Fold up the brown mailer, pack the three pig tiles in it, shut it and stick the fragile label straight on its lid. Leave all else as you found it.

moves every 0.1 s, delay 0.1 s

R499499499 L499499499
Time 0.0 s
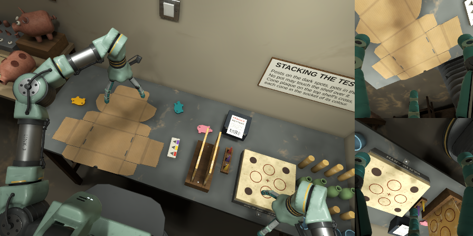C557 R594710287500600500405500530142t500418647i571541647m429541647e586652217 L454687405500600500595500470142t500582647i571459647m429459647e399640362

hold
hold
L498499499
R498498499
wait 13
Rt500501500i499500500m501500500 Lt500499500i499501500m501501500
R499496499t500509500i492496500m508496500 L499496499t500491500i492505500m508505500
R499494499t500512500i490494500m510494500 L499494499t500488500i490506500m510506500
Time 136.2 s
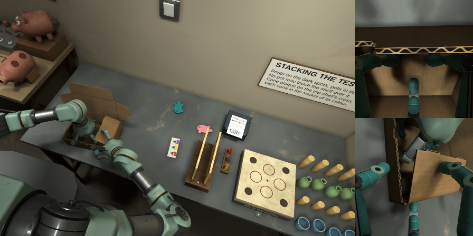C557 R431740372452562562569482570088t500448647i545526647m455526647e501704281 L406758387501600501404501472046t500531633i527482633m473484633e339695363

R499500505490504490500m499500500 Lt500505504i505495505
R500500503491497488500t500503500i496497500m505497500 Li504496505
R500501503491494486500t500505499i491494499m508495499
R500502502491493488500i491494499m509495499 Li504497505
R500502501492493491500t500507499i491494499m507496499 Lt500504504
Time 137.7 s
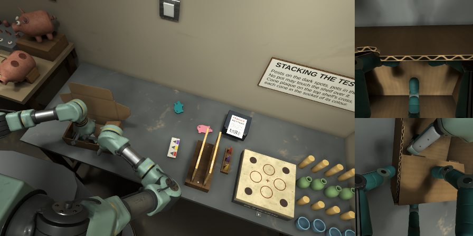C557 R432743373473590535553483583062t500459646i533520646m467519645e497698304 L406758387501600501404502472046t500532633i527483633m473485633e339694363

R499504500496497496500 Lt500501503
R499504500496497495500 Li502502504
R499504500496497495500t500503499i499498499m501497500 Li502503504
R499505500497497495500i498498499 Lt500500503
R500505500497496496500 Lm498498503
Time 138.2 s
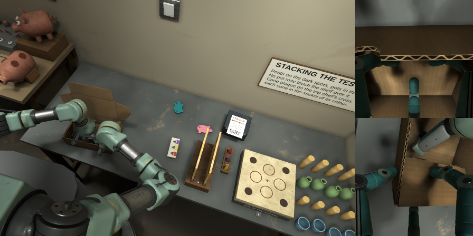C557 R432745373478593529548485586059t500461645i533520646m468518645e496697308 L406757387501600500404502471046t500531633i527483633m473485633e339694363

R500505499498496497500m502499499 Lt500500502i502504503
R500504499498496498500t500502499m502500499
R500504499498496498500 Lt500499502m498498502
R500503499498496497500i498498499 Li501505503
R500502499498496496500
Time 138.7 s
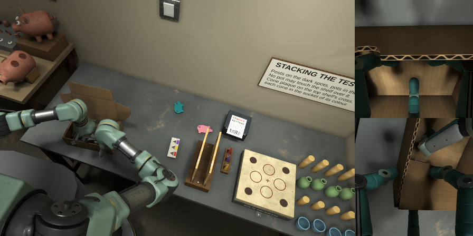C557 R433747372481595525541485590056t500463644i532519645m470516644e495696311 L406758387501600500404501471046t500531633i527483633m473485633e339694363

R500501498498497496500i497498499 Lt500499502i501505503
R501501498498497497500 Lt500499502
R501501498498497498500t500501499i498499499m501500499 Lt500499502
R501501498499497498500
R501501499499498498500 Lt500499502i502500503
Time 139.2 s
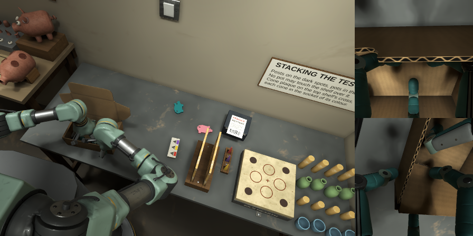C557 R433748371484596521536486592055t500464643i532518645m470517644e495695312 L406758386501600501404501471044t500530632i526488632m473484632e339695363

Rm501500499 Lm498500503
Ri497499498 Li503499503
R500499500 L500499500500500500500i503498504
Rt500500499 Li503497504m499501503
Ri497499499 L500500500
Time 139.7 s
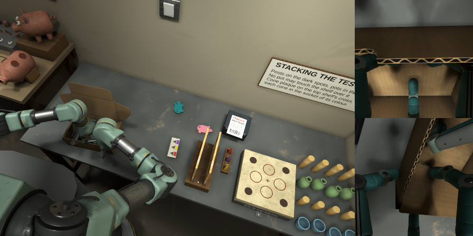C557 R434748371485597521534486593054t500464643i532518644m471516643e495695313 L406758386501600501404501472043t500529633i526488633m473483633e339694363

R500499499i497499499 Li503496502m499501501
Rt500501498i497499498m501500498
Lt500501500i503495501
Rt500501499 L498502498
R499500498i497499499 L496508497499499501500t500502501m498501500
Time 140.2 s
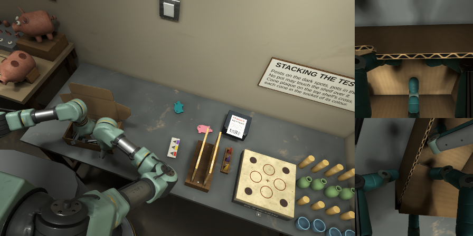C557 R434748371485597520535486593053t500465641i531517642m471517642e495695313 L406757387501600501404501472043t500528634i527486634m474485634e339694364

R499500496t500501500i497499499 L494514496t500502501i502496501
R499500496500499499500m502499499 L494515495499499502500t500503501
R500500497500498497500t500501499i497499498 Li501497502
R501501498500497496500m502499499 Lt500504503
R501501498500497496500i497498498 Lt500504503m499501502
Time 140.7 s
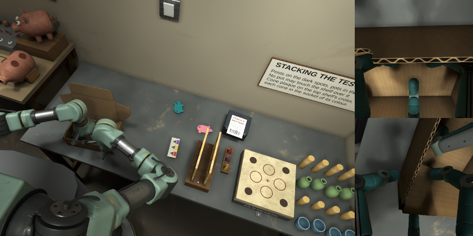C557 R434748370487597521533485593051t500467640i530517641m472516641e495695313 L406758387501600501404501472044t500528631i527484631m473485632e339694363

R501501498500497496500t500500499m501500499 Lt500504503i500498503
R501500498500497497500 Li500498504m499501503
R501500497500497497500t500500499m500500499 Lt500505503
R501500497500497497500i496498498m500500499
R501501497501497496500m500499499
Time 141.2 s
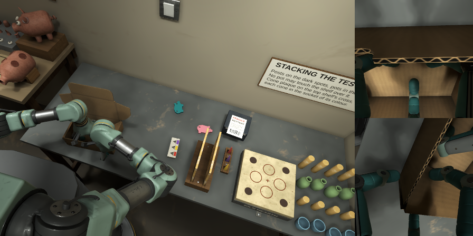C557 R434748369491597521527483595050t500467639i530517640m473516639e494694313 L406758387501600501404501472044t500529631i527484631m473485631e339694363

R501500497502497496500t500501499m501499499 Lm500501504
R502501496503499495500i496498498m501499499 Li500498505
R503501494505500494500t500501499m501500499
R503501493507500491500t500501499i496498498m501500499 Lm500500504
R502500493509501488500i496498498m500500499 Lt500504503
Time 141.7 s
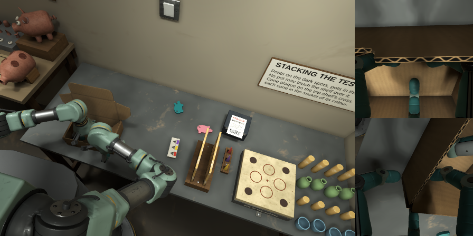C557 R435749368496597524523477594048t500468637i529516639m474515638e494695313 L406758387501600501404501472044t500529632i527485632m473486632e339694363

R501500496509501488500t500501498i496499497m500500498 Li500497505
R500500498508501490500
R500501500506500492500i496499497m501500498
R500501500506500493500t500501499i496498497 Lm501499504
R500501500505500493500t500501499m501499499
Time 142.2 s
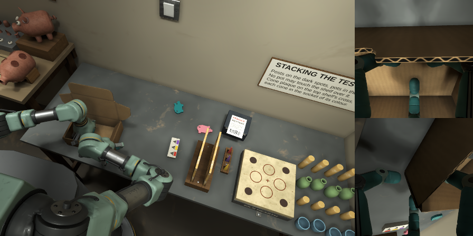C557 R436749366512592537519461590046t500469635i529516637m475515636e491699311 L406758386501600501404502471044t500530632i526485632m473485632e339695363

R500501500505500493500t500501498i495497495m502498496
R500501500505500493500t500503496i494497494m502498495
R500501500505500493500m502499496
R500500500504500495500t500503498i495498497m502499498
R500500500t500504500i494497498m503498500 Lm502498503
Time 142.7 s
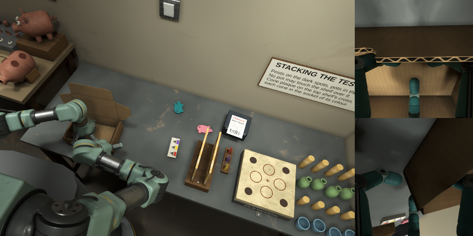C557 R437750367522586545514451586039t500472631i526514632m478513631e487702310 L406758387502600501404502471044t500530632i526485633m473485633e339695363

Li500496504
Lt500503502
Rt500502500i494498498
Rt500501500m501500500
Lm502498503
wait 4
R500499500i495498498
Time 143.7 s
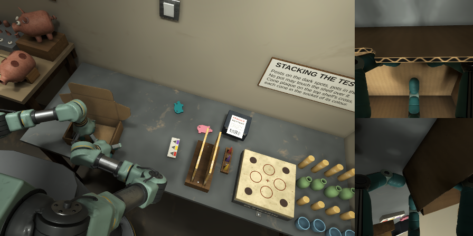C557 R437750367523585547513450585032t500477631i524514632m481511631e486702310 L406758387502600501404502471044t500530632i527485633m473485633e339695363

R499498501t500498500i497499499m498501500 Lm503498503
Rt500495501i501501500m495503502
Rt500493501i503502501m493504502
hold
Rt500506501i500501501m503498501
Rt500502500i500501500m504498500
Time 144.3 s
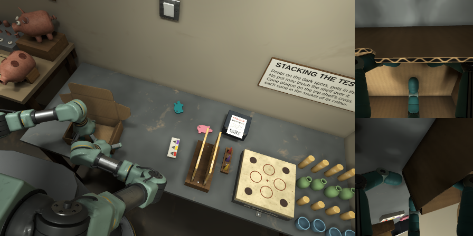C557 R436749367523585547513450586043t500470632i527515633m475515632e486702310 L406758386501600501404502471043t500530632i526485632m475485633e339694363

Rt500502500 Lm500498503
R500500500t500504500m505497500 Lt500502503
Rt500504500
Rm504497500 Lm499498503
Rt500503500m504497500 Lt500503502
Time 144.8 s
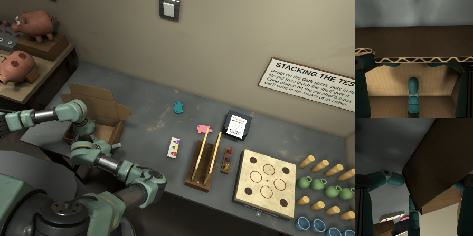C557 R436750367523585547513450585034t500477633i527515632m481511633e486702310 L406758386501600501404501471043t500529632i526484633m475484633e339694363

Rm505497500
Lm498498502
Rt500503500m501500500
Rt500503500
Rt500503500
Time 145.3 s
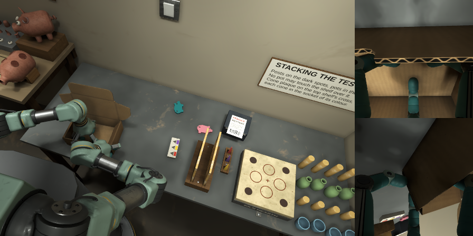C557 R437750367523585547513450586029t500480633i527515632m485508633e486702310 L406758386501600500404501471043t500529632i526484632m475484632e339694363

Rt500503500m500500499 Li500498504m498499503
Rt500503500
Rt500503500 Li501498504
Rt500499499m502499499 Lm497499503
Rt500503497i492495497m508496495
Rt500502497i494496497m507497496 Lm497499504
Rt500503498i493496497m506497496
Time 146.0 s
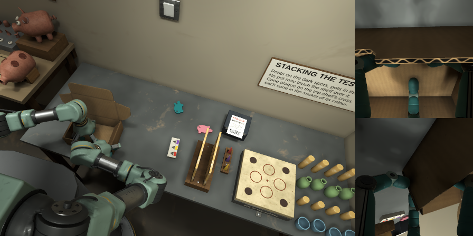C557 R436750367523586547513450586026t500484632i527515632m485508632e486702310 L406758386501600500404501471044t500530632i526484632m474484632e339694363

Rt500503498m506497496
Rt500504498m507496496
Ri495497498 Li502498505
Rt500505497i494497497m508495495
R500500500i493496497m509495494 Lm496499504
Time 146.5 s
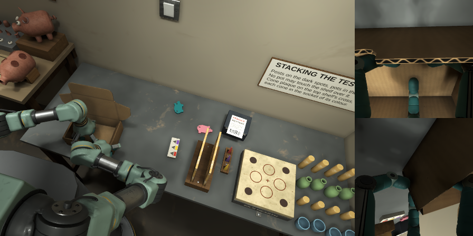C557 R437750367523586546513450586023t500485631i524513631m486507632e486702310 L406758386501600500404501471044t500530632i526484632m474485632e339694363

Rt500506497
Rt500506496i492496496m510495493
Rt500507496m510494492
Ri491495496m511494492 Li503498505
R500500500 Lt500502503
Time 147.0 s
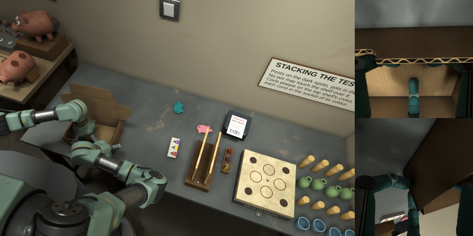C557 R437750367523586546513450586021t500486631i523513631m487506631e486702310 L406758386501600500404501471044t500530632i526485632m474485632e339694363

Rt500507496m512494492
Ri492495496m511495492 Lm495499505
Rt500506496 Li503499505
hold
hold
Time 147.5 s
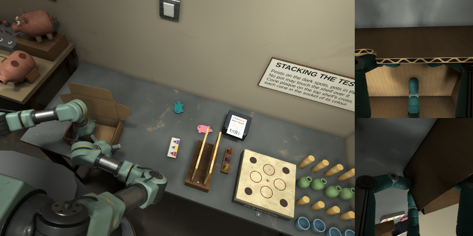C557 R437750366523586547513450586020t500486631i523513631m487506631e486702310 L406758386501600500404501471043t500530632i526485632m474485632e339694363

Li504499505
hold
Lm494499504
hold
Rt500506496i492494495m511494491
Rt500508495i490493494m513493490
Rt500507496i491494495m512494491
Rt500506496i492495496
Rt500507495i491495495m513494490 Lm493499504
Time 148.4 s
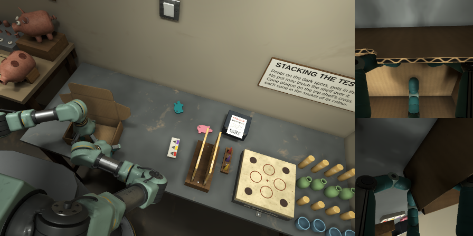C557 R437750366523586546513450586019t500486630i522512631m487505631e486702310 L406758386501600500404501471043t500530632i526485633m474485633e339694363

Rt500509494i488493493m515493488 L494509497i505498504
Ri489494494 L494494497
Rt500508495m514494489 L494475497t500502502i505499504m493499504
R500499500t500507496i490494495 L496454498t500501500
Rt500503499i494496497m509497493 L500443499501501500500t500491498i497502498m504501498
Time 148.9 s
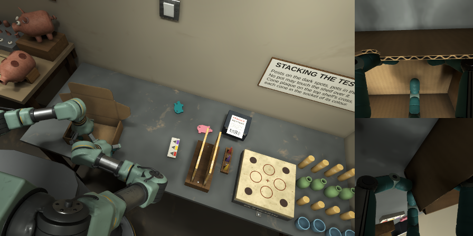C557 R437750367523586546513450586017t500488629i522512630m488504631e487702310 L405750386500600500404500471051t500532635i530483636m468484636e337691366

Rt500502499 L505452500502506500500t500489498i491505497m511504497
Ri495497497 L509467500502511500500t500492499i490505497m512504497
L510482501503516500500t500493499i492504498m509504498
L510490502504519499500i494503499m506503499e509501499
L510494502505521499500t500496500i494503499m505503499
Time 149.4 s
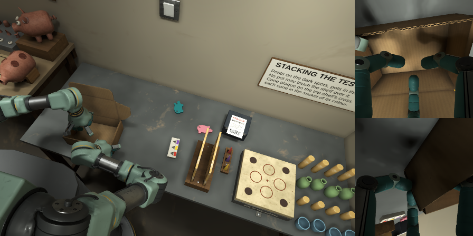C557 R437750367523586546513450586017t500488629i522512630m488504631e487702310 L408736387501600504401501489027t500519632i520489633m480488633e339683372

L510496502505521499500t500501500i497501499m503502499
Rm509498493 L510498502505521500500t500498498i495503497m505503497
L511498501505521499500t500502500i499500500m501500500
L511498502505522499500t500497498i494504497m506503497
L511498502505522499500t500501501i501500501m499500501
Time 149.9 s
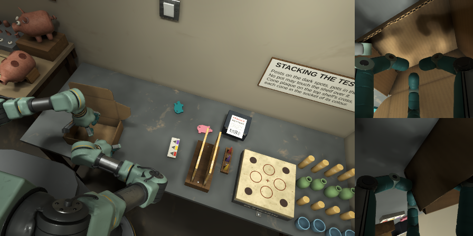C557 R437750367523586546513450586017t500488629i522512630m488504631e487702310 L413735388504599511403502523019t500518632i515491631m485491631e342685371

L511498502506521499500t500498500i497502499m503502499
L511499501506521499500t500500502i502499502m498499502
L511499500505521499500t500500501e506507495
Rt500502500 L516500499504519500500
Rm510498493 L529502495503512500500
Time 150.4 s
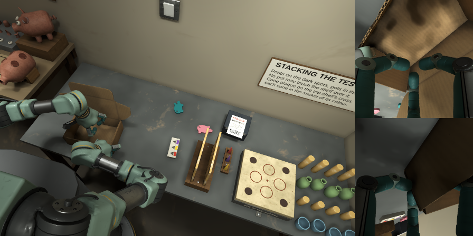C557 R437750367523586546513450586017t500488629i522512630m488504631e487702310 L419735390510598516416499554018t500517633i515492632m485491632e345687369

L540505492502506500500
Ri494496497 L542505490
L533504492
L518502495
hold
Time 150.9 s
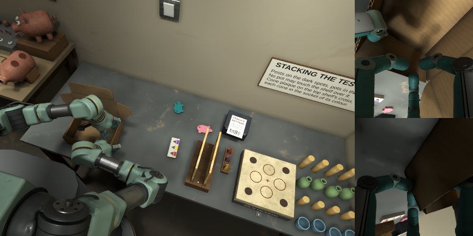C557 R437750367523586546513450586017t500488629i522512630m488504631e487702310 L434738387510598517419498558018t500517633i515492633m485491633e358688367

hold
hold
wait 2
R499498499t499501500
R499498498 L498498499
Rm510498492
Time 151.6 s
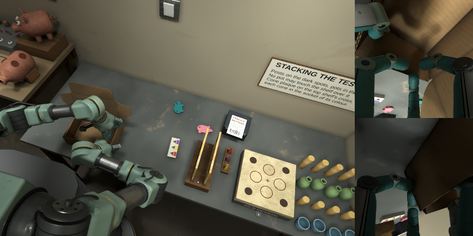C557 R437750367523586546513450586017t500488630i522512631m489504631e487702310 L435738387511598517419498558018t500517633i515492633m485491633e359688367

hold
R500498499
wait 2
Rt499503499i491495496m512498491 L499501500
L499505500
Rt499503499 L499508500
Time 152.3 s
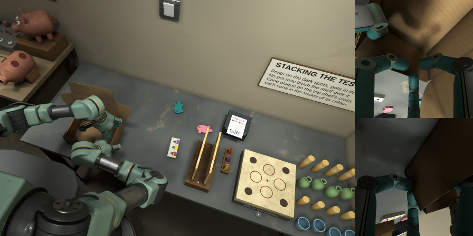C557 R437750366523586546513450586016t500489630i522512631m489504630e487702309 L435738387511598517419498558018t500517633i515492633m485491633e359688367

Rt499502499i491495495m512497491 L499509499
Rt499502499 L499509499
R499499500t499502499i491496495 L498510499
R499500500t499502499 L497513499
Rt499502499 L497516499m499498503
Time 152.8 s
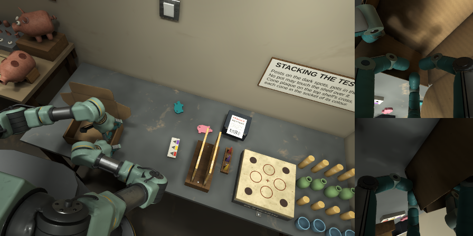C557 R437750366523586546513450586015t500489629i522511631m489504630e487702309 L435741388512598518419499558017t500517633i515492633m486494629e359689366

R499501500t499502499 L497518499m499496505
Rt499504498i490496494m514496489 L496519499499500502500m498495506
R499501500t499505497i490495494m515495487 L496520498m497493507
Rt499506497m516494486 L496520498m497492508
Rt499506497i494495496m515493486 Lm496491509
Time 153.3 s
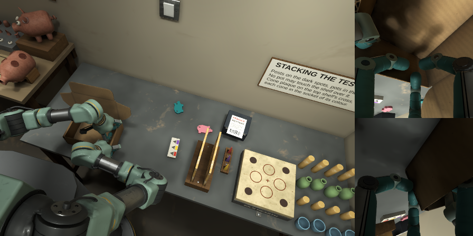C557 R437750366523585546514450585010t500490628i515510628m490505630e487702309 L435743388515597520419500558016t500517633i515492633m487496628e357691365

Rt499509497i492493495m518491485 L497518498m496491510
Rt499509497 Lm496490510
Rt499509497i492492496 Lm495489510
Rt499509496i492491495m518491484 Lm495488510
Rt499508496m518492484 Lm495487509
